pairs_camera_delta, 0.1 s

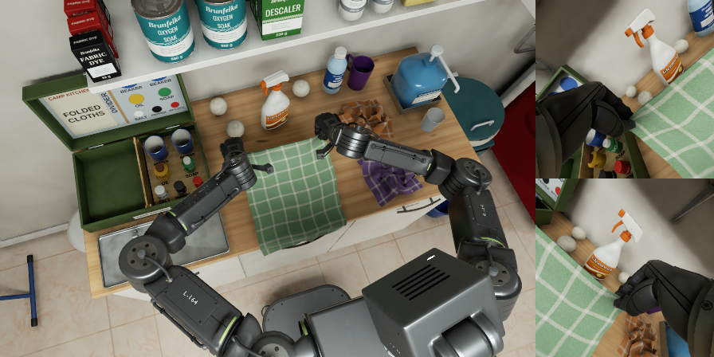R 154 -138 1103, -7 21 97, -35 -92 18, 0, tips 13 27 104, 19 40 105, 6 39 105, -11 39 102, -23 40 92. L -86 -70 1075, -5 21 98, 23 95 -20, 0, tips 13 -28 104, 18 -39 105, 5 -39 106, -11 -38 102, -23 -40 91. Base. Camera 2077, 1 -37 -93

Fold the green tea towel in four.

R: position x=+0 y=-5 z=-3 rotation rx=+0.3 ry=-0.1 rz=+0.0 thumb thumb_x=+3 thumb_y=+27 thumb_z=-11 index index_x=-3 index_y=-15 index_z=-7 middle middle_x=-2 middle_y=-7 middle_z=-4 ring ring_x=+0 ring_y=+0 ring_z=+0 little little_x=+0 little_y=+1 little_z=+0 | L: position x=+0 y=-5 z=-3 rotation rx=+0.6 ry=-0.3 rz=+0.1 thumb thumb_x=+3 thumb_y=-26 thumb_z=-11 index index_x=-3 index_y=+15 index_z=-8 middle middle_x=-1 middle_y=+9 middle_z=-5 ring ring_x=+0 ring_y=+0 ring_z=+0 little little_x=+0 little_y=+0 little_z=+0 | base forward=+0 left=+0 turn_left=+0.0
